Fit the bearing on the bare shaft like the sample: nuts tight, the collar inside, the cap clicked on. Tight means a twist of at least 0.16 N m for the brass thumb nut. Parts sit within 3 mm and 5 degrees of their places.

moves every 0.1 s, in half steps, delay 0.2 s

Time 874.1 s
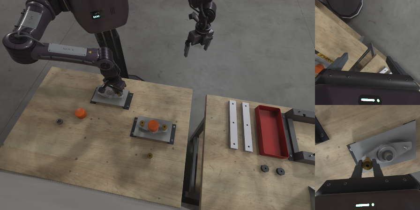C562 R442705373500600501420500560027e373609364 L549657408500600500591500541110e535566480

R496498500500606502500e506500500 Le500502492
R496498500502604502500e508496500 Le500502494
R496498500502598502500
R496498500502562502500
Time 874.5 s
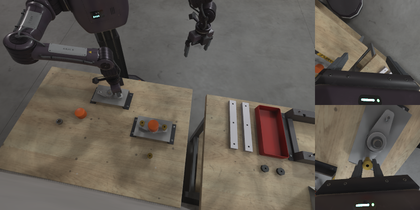C562 R442705373501600501489499599027e373608364 L549657408500600500591500541110e535566480

hold
R498498500500506500500
hold
hold
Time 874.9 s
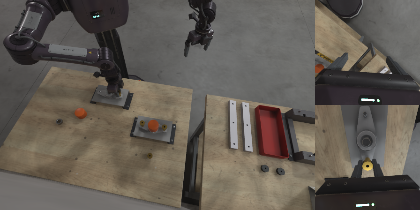C562 R441705373500600501516499599027e373610364 L549657408500600500591500541110e535566480

R498498500500530500500e506498500 Le500502492
R498498500500560500500e508488500 Le500502490
R498498500500570500500
R500498500500570500500e500506502
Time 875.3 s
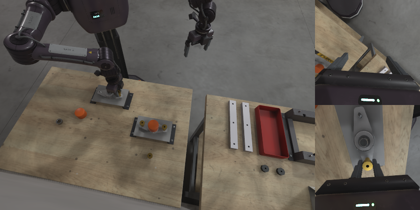C562 R441705373500600501538499592028e374608364 L549657408500600500591500541110e535566480

R498498500502568500500
R498500500500566500500
R496500500500542500500
hold
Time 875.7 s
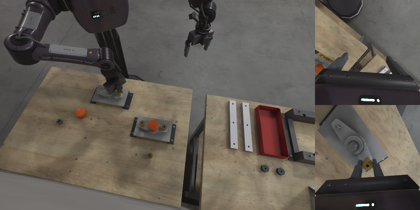C562 R442705373500600501579500561028e373611364 L549657408500600500591500541110e535566480

R496500500500502500500
hold
R496498500500498500514
R496498500500498500513
hold
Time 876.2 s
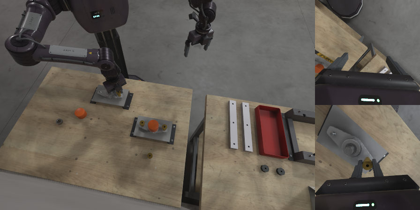C562 R442705373500600501583500556027e373611364 L549657408500600500591500541110e535566480

hold
R498496502
R498478504e502482500
R500458504e502462500
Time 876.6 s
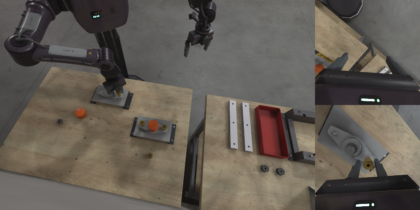C562 R441704373500600501583500556040e373611364 L549657408500600500591500541110e535566480

R498444502e500444502
R496438502e502434506
R498448500e504444508
R498466502e504466506
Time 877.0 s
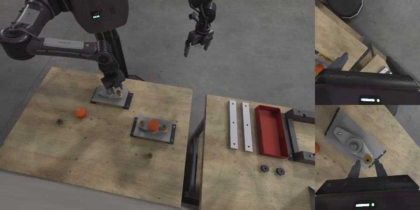C562 R441695373500600501582500557040e372603364 L549657408500600500591500541110e535566480

Re502486502
R496496500
hold
hold
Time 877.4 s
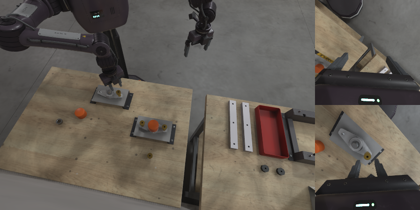C562 R442689373500600501582500557040e372595365 L549657408500600500591500541110e535566480

R498496502 L496496502
R498488502e504490500 L496488502e498490492
R498474502e504474500 L496472502e498476492
R496460500e502464500 L498458502e498464492
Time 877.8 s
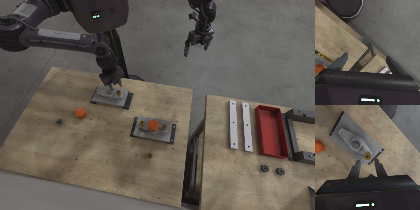C562 R442687373500600501582500557040e372593365 L549656408500600500591500541110e535565480

R496450502e500460500 L498448502e498458492
R496452502e502460500 L496452502e498458492
R498460502e504462500 L496460502e500460490
R498460500e504462500 L496460502e500460490
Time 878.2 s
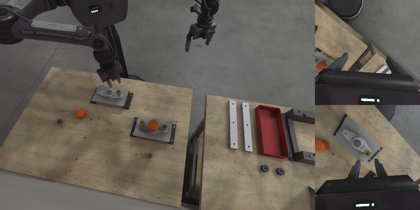C562 R441677373500600501582500557040e372584365 L549646408500600500591500541110e535556480

R498464500e504462500 L498462500e500460490
R498476502e506470498 L498474500e504468490
hold
L496498502
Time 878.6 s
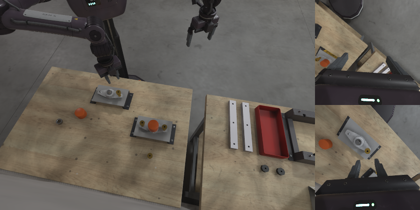C562 R442671373500600501582500557040e372578365 L549639408500600500591500541110e535549480

hold
R496496500
hold
B501501500
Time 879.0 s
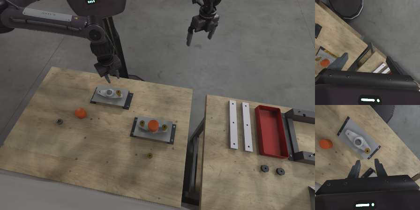C562 R442670373500600501582500557040e373576365 L549639408500600500591500541110e535547480

B504506501
B510515502
B516524504
B522531505
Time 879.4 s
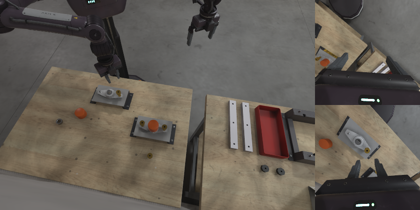C562 R444670372500600501582499557040e376576364 L551638408500600500591500541110e539547480

B526538506
B530544507
B533548508
B535550508
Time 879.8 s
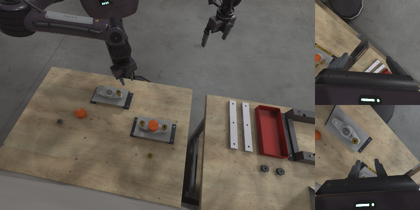C562 R467670369500600501581499558040e398576360 L574639406500600500590500543110e558547478

B536553508
B537554508
B537553508
B535550508
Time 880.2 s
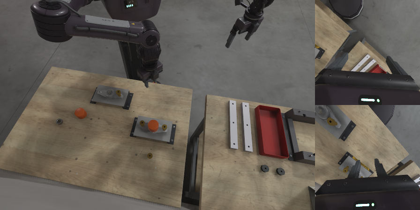C562 R498670366500600501580500560040e429576355 L603639406500600500589500545110e586547477

B532547508
B529542507
B525536505
B520529504
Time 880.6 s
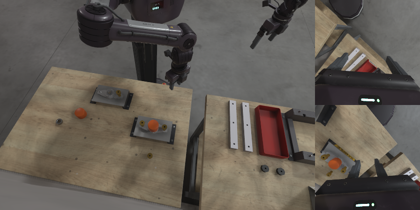C562 R527670363499600501578500562040e457576350 L631639405499600500588500547110e612547477

B515522504
B509513503
B503505501
hold
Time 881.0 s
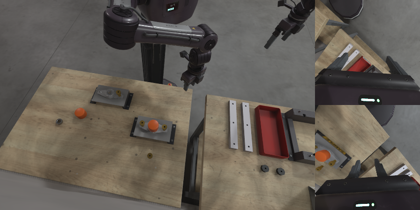C562 R540670362499600501577500563040e471576348 L644639406499600500588500548110e624547477

hold
hold
hold
hold
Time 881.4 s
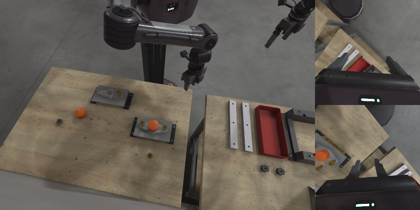C562 R538670362500600501578499563040e471576349 L643638406500600500588500548110e624547476

hold
hold
hold
hold
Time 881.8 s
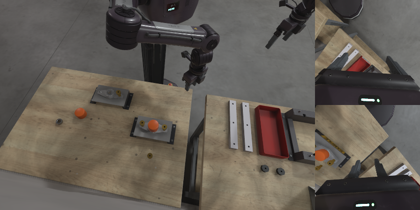C562 R540670362499600501577500563040e471576349 L644639406500600500588500548110e624547476

R483506481500484500510
R468514457498468498500
R455520438498456498500
R447526426498448498500
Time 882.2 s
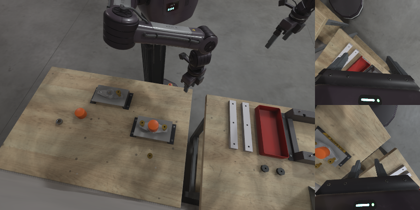C562 R536672357500600501569500572040e468576348 L644639406500600500588500548110e624547476

R443528422500444500500e462498502
R443528424500442500500e472494503 L496498502
R445528424498442500500
R443530424498442500500
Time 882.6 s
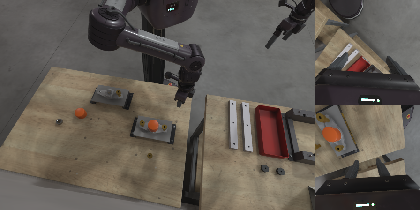C562 R525678340500600500533499594050e458576349 L643639406500600500588500548110e624547476

R445532424500444500500e480518499
R447532424500444500500e486530497
R445534424498444500500e488534497
R445536426498442498500e494538496
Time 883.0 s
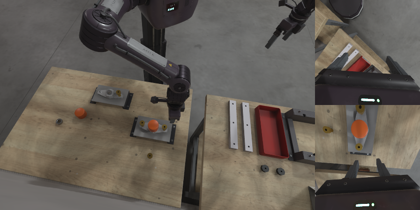C562 R513685322500600500490499600050e453580348 L644639406500600500588500548110e624547476

R445538426500444500500e500542496
R447538428498444500500e508540496
R449538428498444500500e518540493
R449538428498446500500e530538495
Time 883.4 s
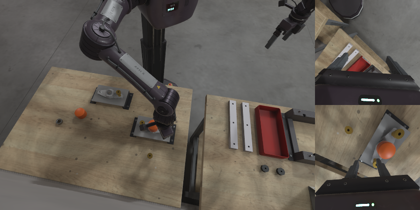C562 R501694305500600500449500586050e451588348 L643639406500600500588500548110e624548477

R451540432498448500500e538546494
R455534438498454500500e544548496
R466524457500466500500e542540502
R479514475500476500500e536530502
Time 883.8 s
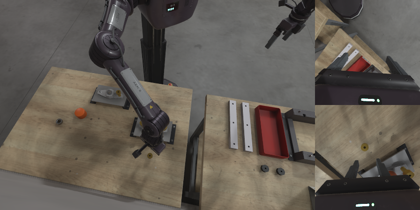C562 R491703289500600500420500560050e458597347 L644639406500600500588500548110e624547476

R489506488498488500500
hold
hold
hold
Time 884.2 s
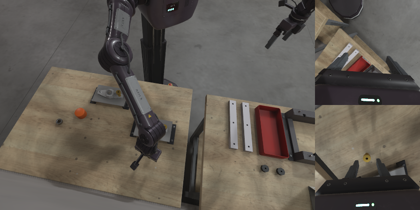C562 R488705285500600500414500551050e461600347 L644639406500600500588500548110e624548477

hold
hold
R500498506
hold
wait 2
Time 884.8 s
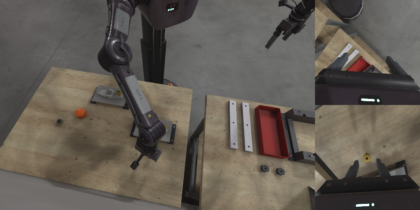C562 R488705285500600500414500551050e461600347 L644639406500600500588500548110e624548477

R500516504
R502536504
R502544504
R502544504
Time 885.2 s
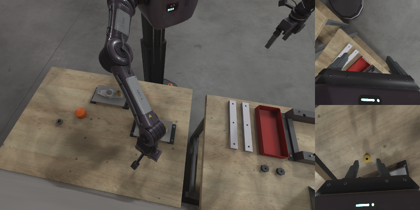C562 R489709286500600500414500551050e463603348 L643639406500600500588500548110e624548477

R500536504
R498524504500500498460
R498510504500500498460
R498502506500500500460
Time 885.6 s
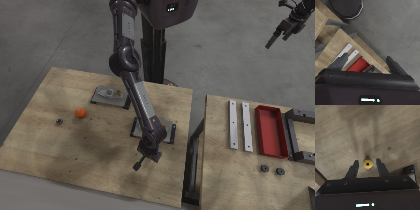C562 R489718285500600500414500551050e469610349 L644639406500600500588500548110e624548477

hold
hold
R498498504500500500461
hold
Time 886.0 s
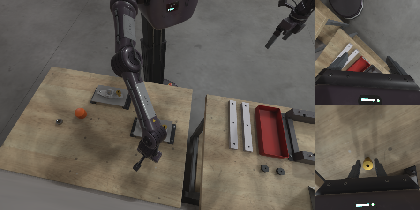C562 R489718285500600500414500551027e469611350 L644639406500600500588500548110e624548477

hold
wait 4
R496498506
hold
hold
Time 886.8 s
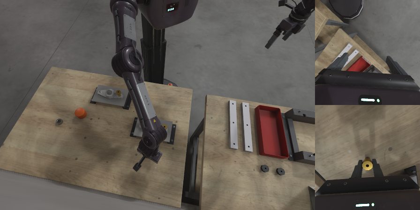C562 R489718285500600500414500551027e470611350 L644639406500600500588500548110e624548477

R492472510498498500500
R485450521498494502500
R466448542500482500500
R447456566502470500500
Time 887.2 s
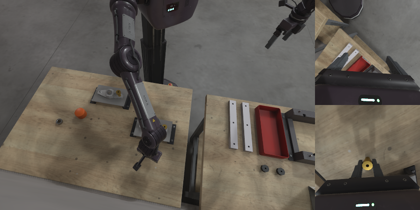C562 R488715286500600499413500550027e462605348 L644639405500600500588500548110e624548477

R439460575500466500500
R439464579500464500500
R439470579502464500500
R441474577502464500500
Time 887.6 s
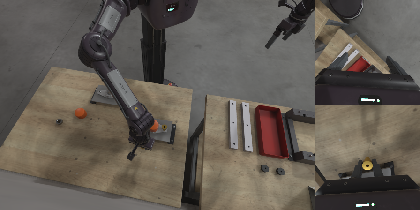C562 R477706300499600499404500529027e436594352 L643639406500600500588500548110e624548477

R441482577502464500500e422496547
R441486577502464500500e424508555
R437488577500466500500e427506561
R437488577500466500500
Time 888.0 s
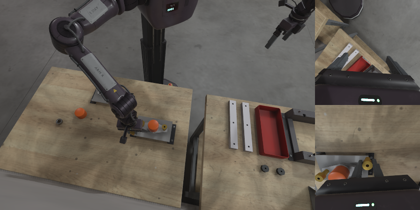C562 R463701317500600500400500502027e416592364 L644639406500600500588500548110e624547476

R441490577502464500500
R443490575502464500500
R441490573500466500500
R439490575500466500500
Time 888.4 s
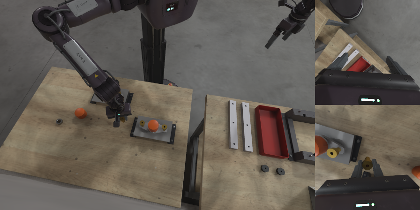C562 R450699333500600500403500474027e401593381 L643639406500600500588500548110e624547476

R441490577500464500500e462516596
R439488577500464500500
R441490577500464500500
R439492579502464502500
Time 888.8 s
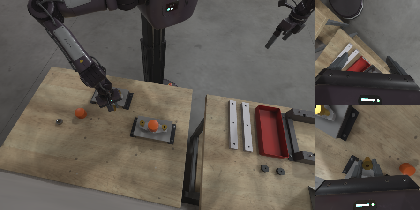C562 R436697349500600499414500449027e391596404 L643639406500600500588500548110e624547476

R441498577500466502500e494492596
R441504575500466500500e500492598
R445510570500466500500
R449514564500470500500
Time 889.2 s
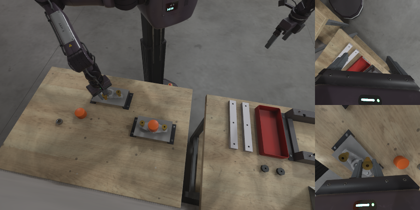C562 R422696366500600499431499428027e389594427 L643639406500600500588500548110e624547476

R462512548500476500500
R475508531500484500500
R489504517
R496500506
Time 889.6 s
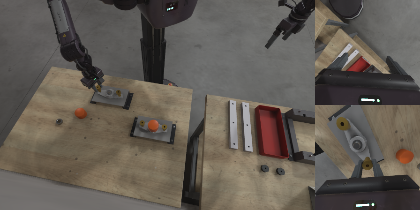C562 R412699378500600499447499415027e391589438 L643639406500600500588500548110e624547475

hold
hold
hold
hold
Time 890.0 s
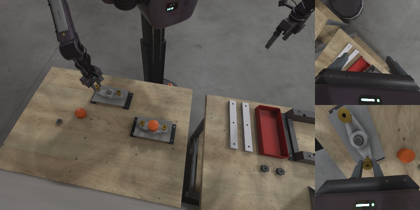C562 R411699379500600499449499414027e391588438 L643639406500600500588500548110e624547476

hold
R502498500
hold
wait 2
R500502502
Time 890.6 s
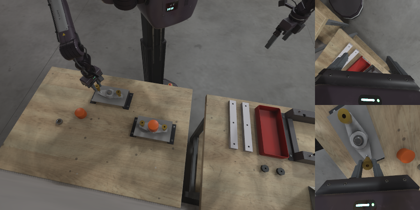C562 R411699379500600499449499414027e391588438 L643639406500600500588500548110e624547476

R502506502502498500500
R504508500
R504508500502500500500
R502508502
R500508504
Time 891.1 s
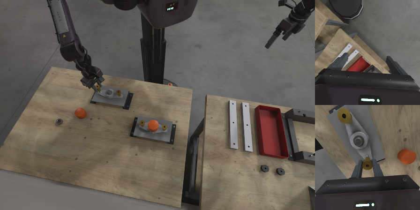C562 R412701379500600501449500414027e390589435 L643639406500600500588500548110e624547476

R500508502
R500508502
R500508504
R500508502
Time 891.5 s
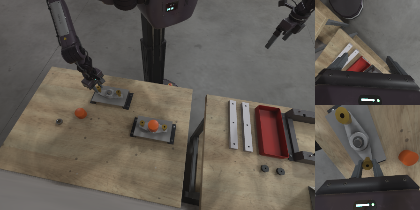C562 R412703379500600501449501414027e390589434 L643639406500600500588500548110e624547476

R500498502
hold
hold
hold
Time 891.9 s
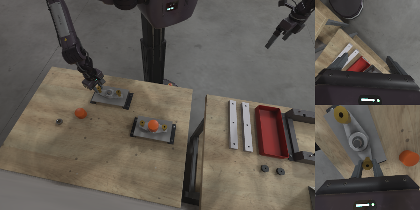C562 R412704379500600501449501414027e390589433 L643639406500600500588500548110e624547476

hold
hold
R500498502500546500500e500512506
R500498502500592500500e503522514
R500498502500604500500
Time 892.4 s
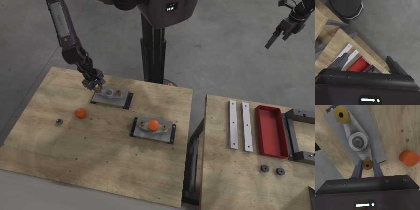C562 R412704379500600501437501422027e390590434 L643639406500600500588500548110e624547476

R500498502500606502500e500508500
R500498502500606502500
R500498502500606502500e500504500
R500498502500606502500
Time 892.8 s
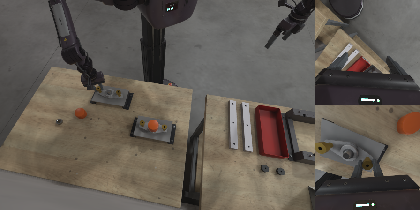C562 R412704379500600501400500492027e390593436 L643639406500600500588500548110e624548476

R500498502500606502500e500496492
R498498502500606504500
R498498502500606504500e498496494
R498498502500606502500
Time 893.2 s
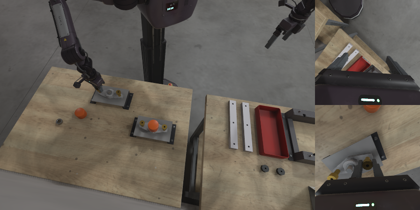C562 R412704379500600502427499568027e390593436 L643639406500600500588500548110e624547476

R498498502500606502500e500504500
R498498502500606504500e498500496
R498498504500606504500e500496492
R498498504502604502500
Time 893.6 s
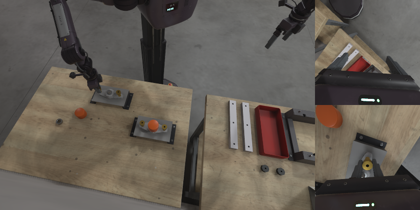C562 R412704379500600501500499600027e391594437 L643639406500600500588500548110e624547476

R498498504502606502500e498498492
R498498504502606502500
R498498504502606502500e498504498
R500498504500606502500e498496494
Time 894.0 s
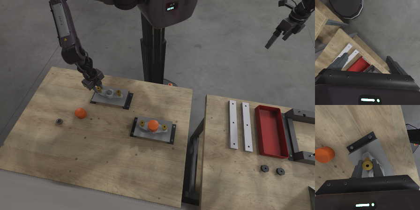C562 R412704379500600501573499568027e391594437 L643639406500600500588500548110e624547476

R500496504500606502500
R500496504500606502500e500498494
R500496504500604502500
R500496504500606502500e500498494
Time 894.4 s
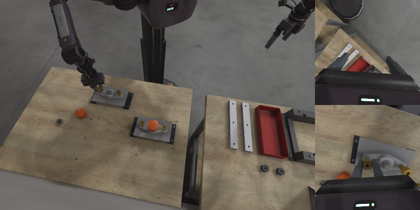C562 R412704379500600501600500493027e391594437 L643639406500600500588500548110e624547476

R500496504500606502500
R500496504500606502500
R500496504500598502500e505522512
R500496504500560502500
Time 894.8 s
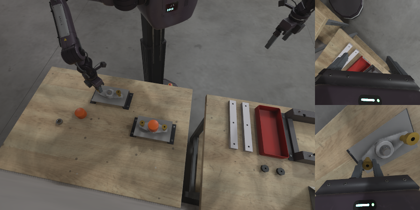C562 R412704379501600501563500422027e391595438 L643639405500600500588500548110e624548476

R500496504502520502500
R500496504502504502500
hold
hold
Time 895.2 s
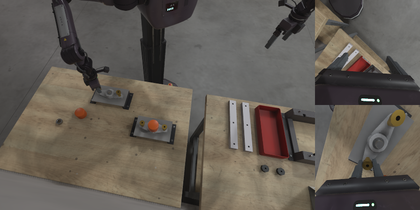C562 R412704379501600501540501408027e391597439 L643639406500600500588500548110e624547476

R500498504500500502515
R500500504500492502508
R500500504502452500500e495490484
R500500504502412500500
R500500504500396500500e493472478
